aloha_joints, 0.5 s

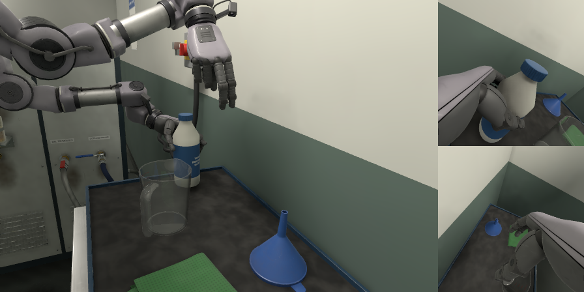R joints 50 -19 63 -43 -112 99, 630 -182 1283, 19 17 -97, -14 -97 -20, 84, tips 15 -3 124, 25 97 126, 5 97 125, -11 40 66, -27 38 59. L joints 23 -7 70 51 -52 6, 622 16 1100, 1 -88 -48, -100 -1 0, 74, tips 14 -6 125, 25 -99 126, 5 -91 126, -15 -91 122, -37 -92 108. Torso joints 722. Camera 373 -718 1371, 41 85 -33, 91 -42 4
[0.407, -0.130, 1.227, 0.893, -0.914, 0.101, 0.77, 0.014, -0.006, 0.125, 0.025, -0.099, 0.126, 0.005, -0.091, 0.126, -0.015, -0.091, 0.122, -0.037, -0.092, 0.108, 0.879, -0.335, 1.107, -0.743, -1.959, 1.736, 0.88, 0.015, -0.003, 0.124, 0.025, 0.097, 0.126, 0.005, 0.097, 0.125, -0.011, 0.040, 0.066, -0.027, 0.038, 0.059, 0.722]

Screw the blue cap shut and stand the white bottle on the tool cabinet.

[0.420, -0.119, 1.146, 0.945, -0.870, 0.037, 0.61, 0.021, -0.056, 0.112, 0.027, -0.082, 0.129, 0.002, -0.076, 0.124, -0.015, -0.085, 0.123, -0.038, -0.092, 0.108, 0.878, -0.336, 1.109, -0.747, -1.962, 1.734, 1.00, 0.015, -0.012, 0.123, 0.026, 0.105, 0.125, 0.005, 0.106, 0.125, -0.012, 0.040, 0.065, -0.027, 0.038, 0.059, 0.722]
